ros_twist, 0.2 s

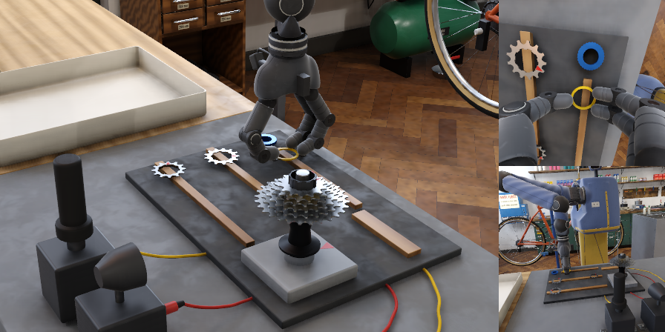R 680 -407 24, 0 0 -100, -100 8 0, 29, tips 0 -26 158, 15 25 160, -15 26 159. Camera 1470 461 630, -56 -68 -47, -78 63 1

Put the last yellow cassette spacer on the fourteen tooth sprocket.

twist: {linear: {x: 0.000, y: -0.002, z: 0.048}, angular: {x: 0.00, y: 0.00, z: 0.00}}
gripper: {position: 0.026}
thumb: {thumb_x: 0.000, thumb_y: 0.000, thumb_z: 0.000}
index: {index_x: 0.000, index_y: 0.000, index_z: 0.000}
middle: {middle_x: 0.000, middle_y: 0.000, middle_z: 0.000}
